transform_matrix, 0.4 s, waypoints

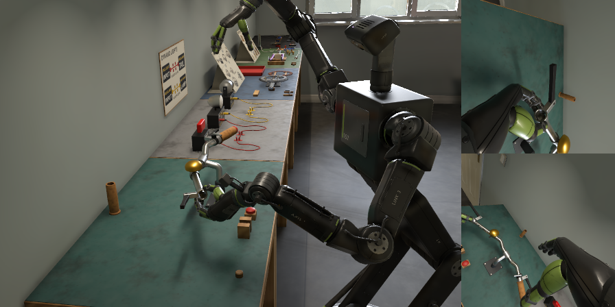R 405 -282 517, 0 0 -100, 100 0 0, 96, tips 15 -12 123, 21 106 124, 4 106 125, -13 107 122, -28 104 102. L 600 70 176, 31 -95 0, -53 -18 83, 23, tips 15 -26 124, 23 -64 125, 7 -64 125, -10 -43 56, -22 -41 51. Base. Camera 790 1208 765, -22 -90 -37, -97 25 -4
right matrix: 0.002 1.000 -0.002 0.405 1.000 -0.002 0.002 -0.282 0.002 -0.002 -1.000 0.517; gripper: 0.096; thumb: 0.015 -0.012 0.123; index: 0.021 0.106 0.124; middle: 0.004 0.106 0.125; ring: -0.013 0.107 0.122; little: -0.028 0.104 0.102
left matrix: 0.789 -0.529 0.312 0.600 0.258 -0.175 -0.950 0.070 0.558 0.830 -0.002 0.176; gripper: 0.023; thumb: 0.015 -0.026 0.124; index: 0.023 -0.064 0.125; middle: 0.007 -0.064 0.125; ring: -0.010 -0.043 0.056; little: -0.022 -0.041 0.051
base: 0.000 0.000 0.000

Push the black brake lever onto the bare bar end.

right matrix: 0.002 1.000 -0.002 0.405 1.000 -0.002 0.003 -0.281 0.003 -0.002 -1.000 0.517
left matrix: 0.788 -0.530 0.312 0.600 0.258 -0.176 -0.950 0.068 0.558 0.830 -0.001 0.170; gripper: 0.008; thumb: 0.018 -0.053 0.114; index: 0.021 -0.049 0.120; middle: 0.006 -0.050 0.119; little: -0.021 -0.041 0.052
